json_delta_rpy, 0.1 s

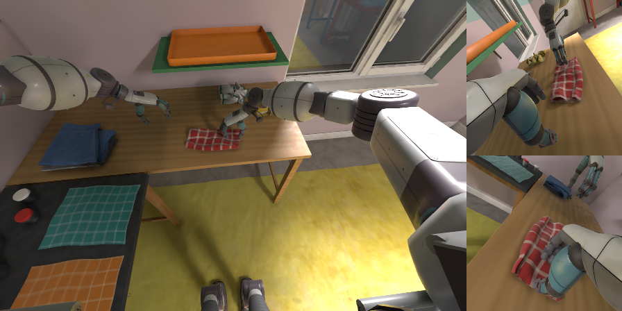R 747 -70 47, 0 0 -100, 13 99 0, 47, tips 21 24 153, 30 92 155, 6 92 154. L 787 297 161, 2 -8 -100, -35 93 -9, 76, tips 22 -10 153, 30 -106 155, 6 -106 154. Base. Head -6 54. Camera 114 -7 749, 58 -6 -81, -10 -100 0

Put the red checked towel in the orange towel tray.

{"right": {"position": {"x": -0.3, "y": 0.5, "z": -1.2}}}
